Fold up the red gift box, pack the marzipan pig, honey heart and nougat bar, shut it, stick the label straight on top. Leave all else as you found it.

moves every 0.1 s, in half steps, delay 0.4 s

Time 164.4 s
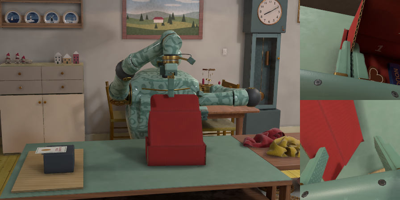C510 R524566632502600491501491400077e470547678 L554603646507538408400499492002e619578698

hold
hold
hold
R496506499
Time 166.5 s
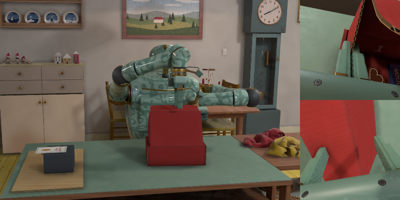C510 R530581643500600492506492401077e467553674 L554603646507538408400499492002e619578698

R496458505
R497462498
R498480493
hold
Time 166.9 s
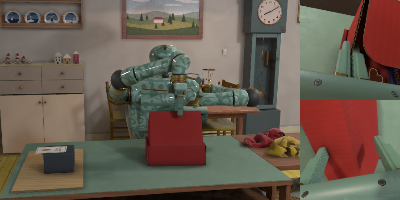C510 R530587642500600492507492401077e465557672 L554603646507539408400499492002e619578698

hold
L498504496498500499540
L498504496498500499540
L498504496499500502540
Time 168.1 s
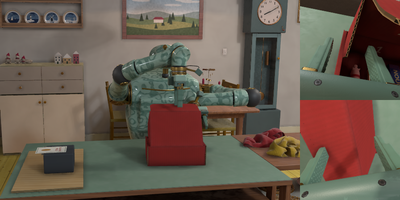C510 R530578642500600491507491401077e467552675 L554603646507538408400499492054e619579698

L539520524527500500500
L553518510534500501500
L556514502536504499500
L547510498531512498500
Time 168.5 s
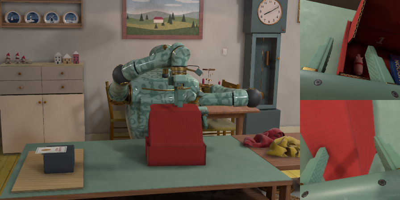C510 R530578642500600491507491401077e467552675 L556605655507541409400499492054e620579699

L524506491522522497500
L504504485515530494500
L493502482510534493500
L492502484508536493500
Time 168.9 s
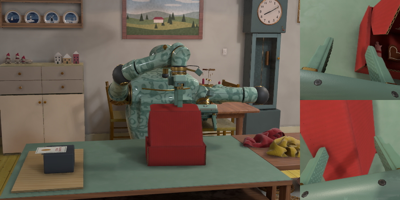C510 R530578642500600491507491401077e467552675 L567608658505562422400501495054e632577708

L492500484506536492500
L492500484508534493500
L492502484508534493500
L494502485508536493500
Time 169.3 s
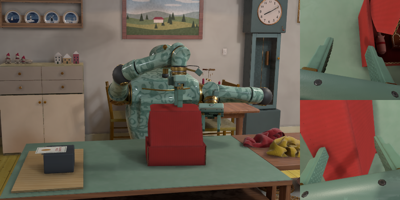C510 R530578642500600491507491401077e467552675 L569609655490570430402504518054e638580715

L494502485508536493500
L494502485508536493500
L494502485508536493500
L494502485506536492500
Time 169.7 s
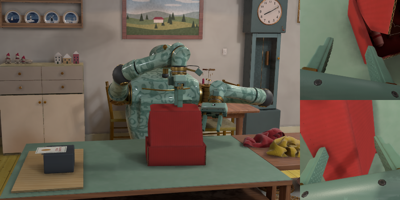C510 R530578642500600491507491401077e467552675 L568608653476575438410507544054e640582717

L492502487506536492500
L494502488509536492500
L495502486509534492500
L495500486508534493500
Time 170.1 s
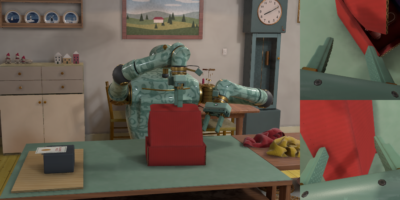C510 R530578642500600491507491401077e467552675 L567608650466579450424508564054e639583716

L495500486508536493500
L498502486508536493500
L498502486508534493500
L497502488508534493500
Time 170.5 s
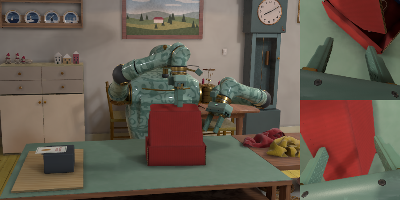C510 R530578642500600491507491401077e467552675 L566608648458585467447507585054e636583712

L492504487506534492500
L485510486506532492500
L470520487506522495500
L457530490504510498500
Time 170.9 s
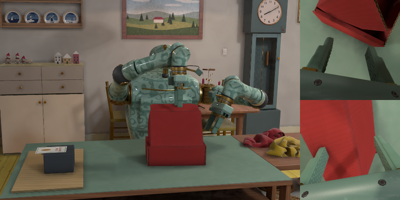C510 R530578642500600491507491401077e467552675 L566608646456588484473503596054e630582707

L469532494
L488530496498500499500
L498530496
L498528496500500500500
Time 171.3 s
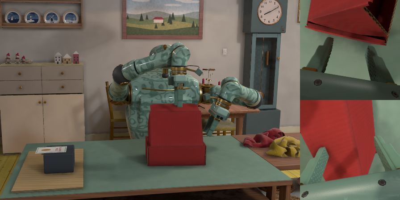C510 R530578642500600491507491401077e467552675 L561610644457590498493499600054e622581700

L498518496
hold
hold
R497520508e508506499
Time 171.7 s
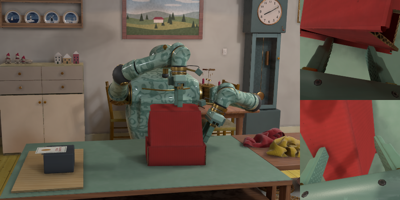C510 R530578642500600491507491401077e467552675 L558616644458591497494500600054e620585699

R496534519
R496542522
R496544522
R497546518
R496548512
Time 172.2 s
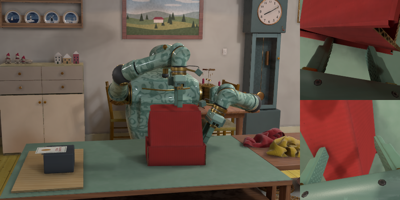C510 R530579643500600491507491401077e466553674 L558617644457590497494500600054e620586699

R496550505
R498552496
R498552486
R499550482
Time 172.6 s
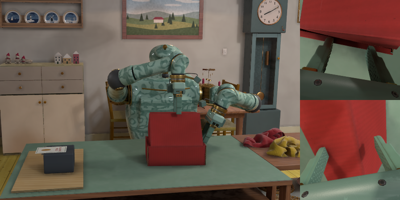C510 R530588649500600491507491401077e461558671 L558617644457590497494500600054e620586699

R500548477498498499500
R500546477494500498500
R500538487487500498500
R498536499481500498500
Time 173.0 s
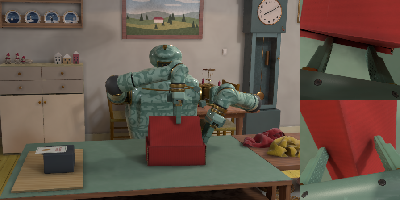C510 R530597650500600491507491401077e460564669 L558617644457590497494500600054e620586699

R499532504475500496497e502516497
R498532509474500498508
hold
R498514499498498499500
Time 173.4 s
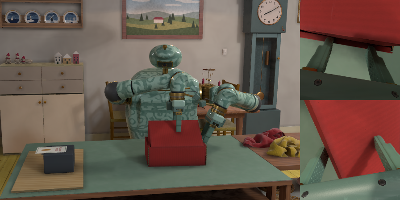C510 R530607646501599487507486401077e458571668 L558617643457590497493501600054e621586699

hold
hold
R500506497
hold
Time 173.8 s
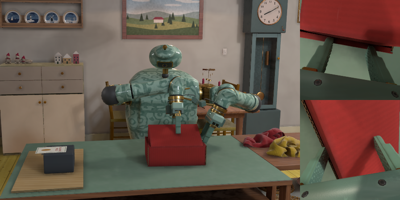C510 R530611648502595470506470405076e455574667 L558617644457590497494501600054e621586699

hold
R499516504513500502510
R497526510525500504500
R498528509526500502500
R498526506524500501500
R499524504519500502500
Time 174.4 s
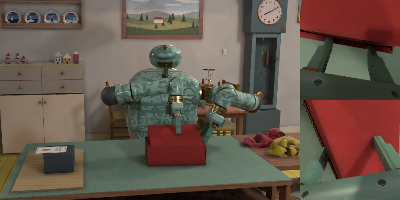C510 R530611648503595469507469405076e455575667 L558617644457590497494500600054e621586699

R499520502512500501500
R497514500
hold
hold
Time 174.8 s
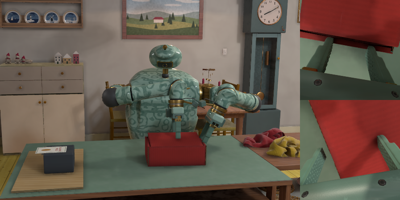C510 R530615651501599486507486401086e456576667 L558617644457590497494500600054e621586699

hold
R498500499e521476506 L500504497e518494516
R498488499e519454512 L500490497e516484519
R498472499e520438517 L500474497e512474521
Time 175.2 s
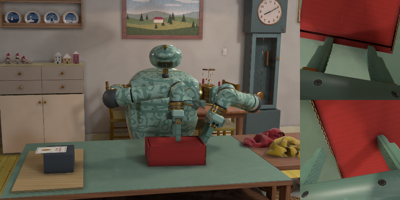C510 R530617651501600490507490401086e457577667 L558617644457590497494501600054e621586699

R497460500e520430520 L498460499e508464523
R497452500500500500500e520426523 L497452498500500500500e508458523
R497454498e522434521 L497454498e508460523
R498462496e523444520 L498462496e509464524
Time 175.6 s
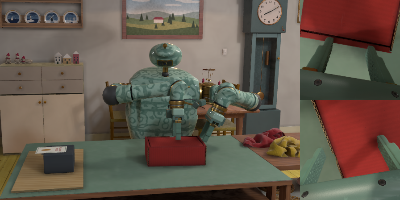C510 R530615652501600491507491401086e456574668 L558614644458591497494500600054e620584699

R498466496e523446520 L498466496e509464524
R500462497e523444520 L498462496e509460524
R500464497e524446518 L499462494498500499500e510462523
R497470498e522452517 L498468496e512468521
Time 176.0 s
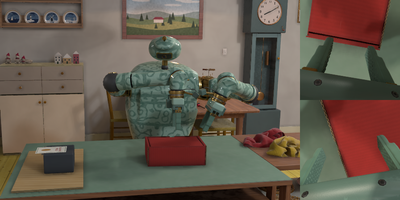C510 R529603652501600491507491401086e457560672 L558603644458591497494500600054e617575701

R498468496e522452517 L496468495e512468521
R498466496e525452516 L498466493e512466521
R498468499e524456515 L499470494e512468521
R500470497e524456515 L499470494e512468521
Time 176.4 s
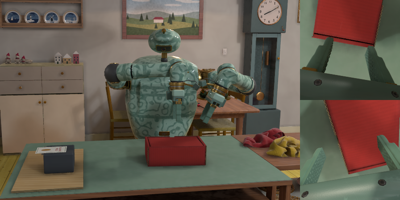C510 R530595652501600491507491401086e458550676 L558595644458591497494501600054e614565703

R498466496e525452516 L499464494e510466520
R498462496e525450516 L499462494e510462520
R498462496e525450516 L496464495502500501500e510462520
R498466496e526452515 L496466495e510466517
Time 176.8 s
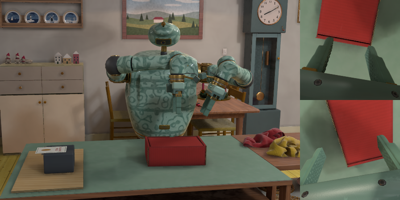C510 R529588652501600491507491401086e458542679 L558588644458591497494501600054e611557705

R498472496e526458515 L499472492e511470518
R498482496e526464512 L499480492e514476518
R498492496 Le520494517
R498502496
